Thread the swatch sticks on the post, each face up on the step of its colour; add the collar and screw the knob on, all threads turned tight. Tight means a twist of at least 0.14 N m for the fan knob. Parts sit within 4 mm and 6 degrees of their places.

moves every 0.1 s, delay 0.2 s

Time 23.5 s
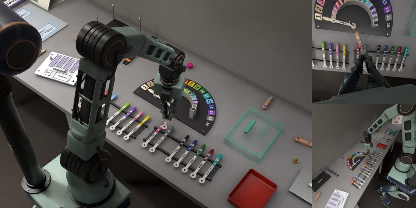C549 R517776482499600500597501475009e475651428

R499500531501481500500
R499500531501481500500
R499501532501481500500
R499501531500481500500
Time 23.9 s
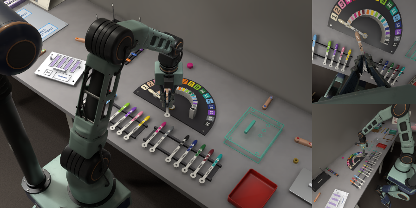C549 R516776496499600500600501505009e478654435

R500501531500482500500
R499502532501481500500
R499504530501482500500
R499505528501484500500
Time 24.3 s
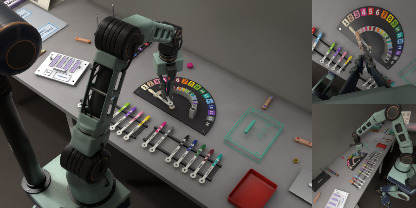C549 R516776510499600500595501533009e483659443

R499507523501487500500
R499508513500491499500
R500507506500495499500
hold
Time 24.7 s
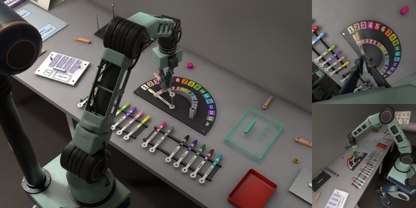C549 R516779520499600500585501553009e486664450

hold
hold
hold
R500503500
R500506499
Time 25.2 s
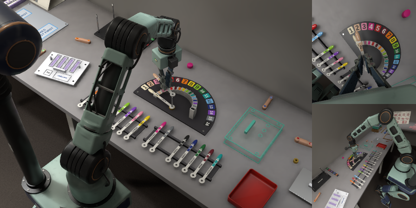C549 R516780521500600500583500555009e487666452

R500508499
R500509499501500500500
R500510500
R500512500
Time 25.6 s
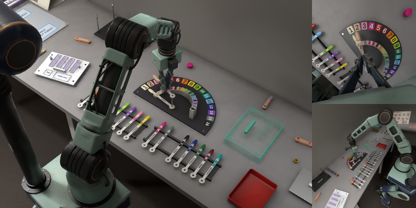C549 R516782521499600500583500555009e487666453

R500516500
R500520500
R500521500
R500519499
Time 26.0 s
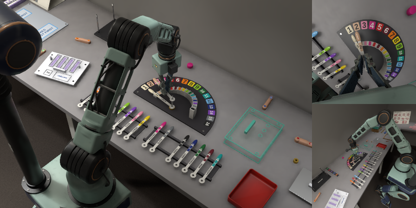C549 R515788521499600501583500555009e489668454

R500513500
R500508500500500500500
hold
hold
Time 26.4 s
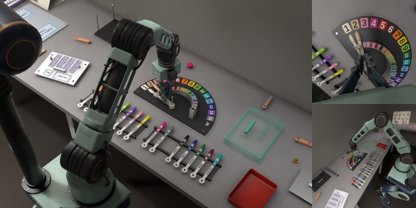C549 R516796521499600501583500555009e491671457

hold
R500500500500500500514
hold
hold
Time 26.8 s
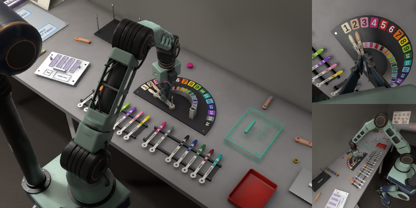C549 R515797521499600501583500555009e491672458

hold
R500499500
R500493500
R500485500
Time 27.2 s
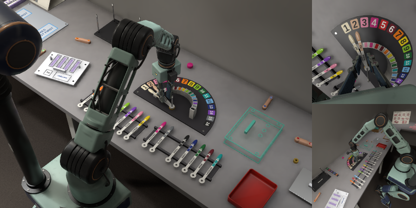C549 R516797521499600501583500555023e491672458

R500471500
R499461499500501500500e488484486
R492463493500507500500
R485472488500514500500
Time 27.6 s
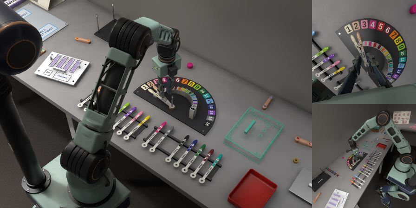C549 R516787521499600501583500555023e489669455

R482485484500518501500
R482495483499519501500
R482500484499519500500
R481500483499519500500
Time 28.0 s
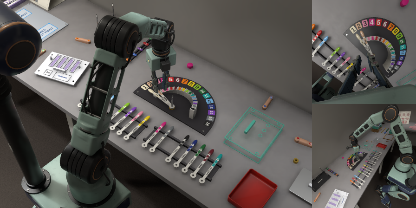C549 R509777515499600501593500536023e482661447

R480500482500519500500
R481500483500519500500
R481500483499519501500
R481500483499518501500
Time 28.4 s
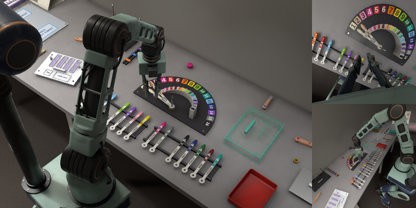C549 R501778508500600501600500508023e475656442

R481502483500519500500
R481503483500519500500
R481504483500518501500
R481505483500519501500
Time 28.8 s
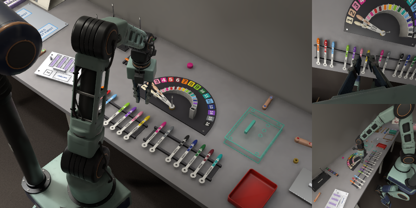C549 R492778500500600501598500479023e470653437

R481507483499519500500
R481510483499518500500
R483518484499517500500
R486523486500515500500
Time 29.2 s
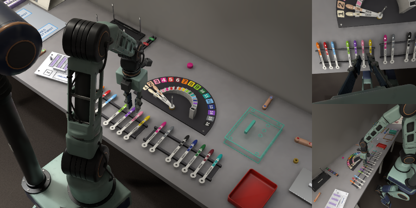C549 R483782492500600501586501449023e465651431

R491521492500509500500
R497516497
R500509500
hold
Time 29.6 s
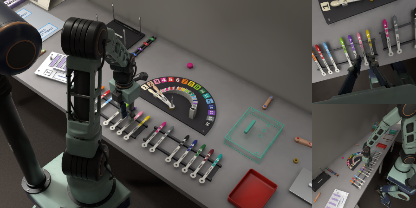C549 R478790488500600501577500437023e464651434

hold
hold
R500503500
R500508500
R500514500
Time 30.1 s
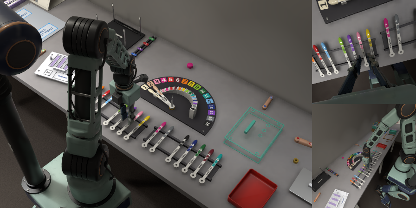C549 R479791488500600501578501437023e465652436

R501517500
R501514501
R500510500
hold
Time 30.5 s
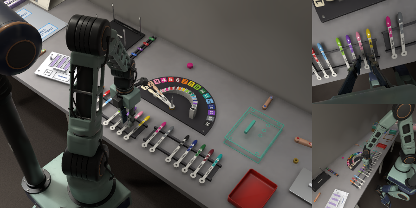C549 R479798488500600500578501437023e466655442

hold
R500500500
R500500500500500500477
hold
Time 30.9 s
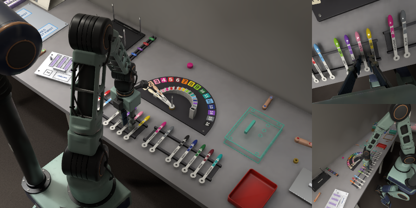C549 R479799488500600501578501437023e466655443

hold
hold
hold
hold
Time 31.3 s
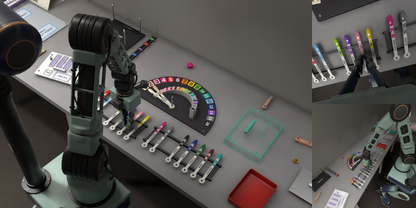C549 R479799488500600501578501437009e466655443

R500497500
R500490500
R502478502500499500500
R504465505500497500500
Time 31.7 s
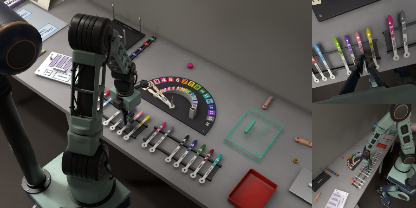C549 R479798488500600501578501437009e466655443

R510460510500492501500
R518464516500486501500
R523472520499482500500
R524483521499481499500
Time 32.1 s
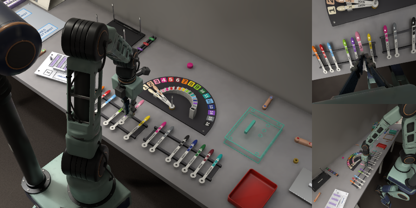C549 R482783491499600501583501444009e465651433

R524492522500481499500
R524497522501480500500
R524499522501480500500
R524500521500481500500
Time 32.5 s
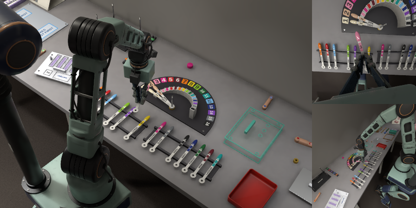C549 R493776500499600500595501470009e468652435

R524500521500482500500
R524501521501481500500
R524501521501481499500
R524502521501481499500
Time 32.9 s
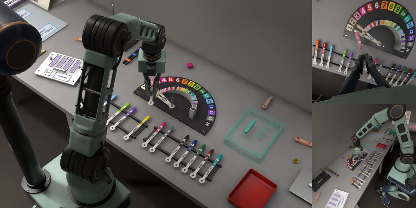C549 R503776510499600500600501499009e475656442

R523504521501482500500
R521505519500483500500
R517507515500486499500
R510508509501492499500
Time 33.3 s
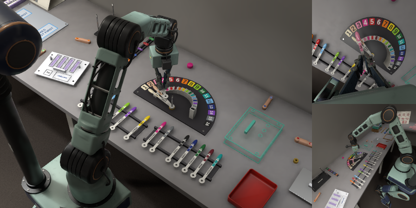C549 R514777519499600500596501527009e483662449

R505507504501496500500
hold
hold
hold
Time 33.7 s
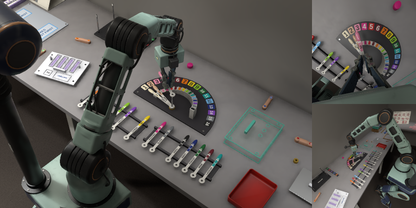C549 R518780522499600501592501538009e487667453

hold
hold
R500502500
R500505500500500499500
R500508500
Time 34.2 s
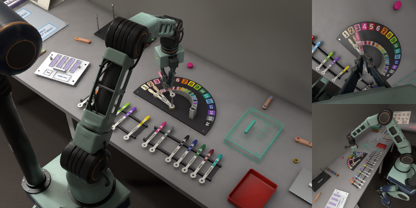C549 R517780522499600501592501538009e487667453

R500509500
R501510500
R500512500
R500516500e500506507
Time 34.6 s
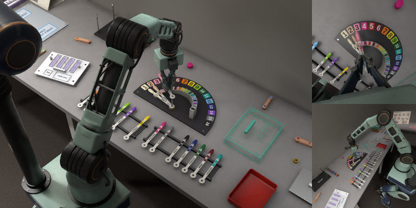C549 R518784522500600501592500538009e488668454

R500519500
R500520499
R500518499
R500512500
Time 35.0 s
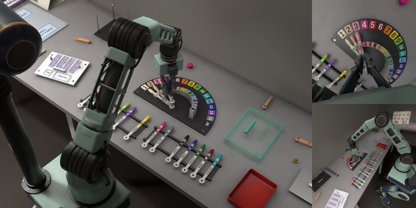C549 R518791523499600501592500538009e488670457

R500507500
R500503500
R500501500
hold
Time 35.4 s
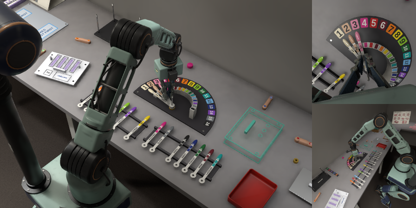C549 R517796522499600501592500538009e490672459

hold
R500500500500500500514
hold
hold
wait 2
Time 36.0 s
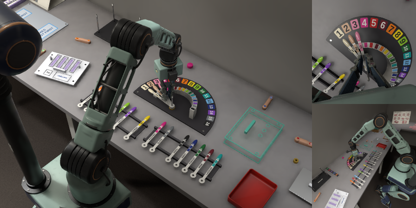C549 R517796522499600501592500538022e490673459

hold
R500497500
R500491500
R500480500
